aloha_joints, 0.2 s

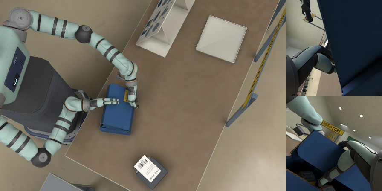R joints 57 38 -75 110 -8 -81 130, 541 -14 911, 68 31 -66, 70 1 72, 81, tips 14 -21 97, 17 101 97, 3 104 96. L joints 68 23 -50 47 114 -51 -61, 656 18 852, 31 -20 -93, -13 96 -25, 17, tips 13 -24 105, 18 -54 105, 3 -54 105. Torso joints 240. Base. Camera 879 -392 2422, -12 28 -95, 98 21 -6
[1.190, 0.406, -0.873, 0.826, 1.988, -0.894, -1.060, 0.21, 0.013, -0.024, 0.105, 0.018, -0.054, 0.105, 0.003, -0.054, 0.105, 0.992, 0.658, -1.316, 1.916, -0.135, -1.405, 2.270, 1.00, 0.014, -0.021, 0.097, 0.017, 0.101, 0.097, 0.003, 0.104, 0.096, 0.240, 0.000, 0.000, 0.000]

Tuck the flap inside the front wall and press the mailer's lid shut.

[1.189, 0.406, -0.874, 0.829, 1.986, -0.891, -1.058, 0.20, 0.014, -0.025, 0.104, 0.018, -0.054, 0.105, 0.003, -0.053, 0.105, 0.992, 0.660, -1.313, 1.924, -0.108, -1.409, 2.254, 1.00, 0.013, -0.019, 0.098, 0.017, 0.100, 0.097, 0.003, 0.102, 0.097, 0.240, 0.000, 0.000, 0.000]
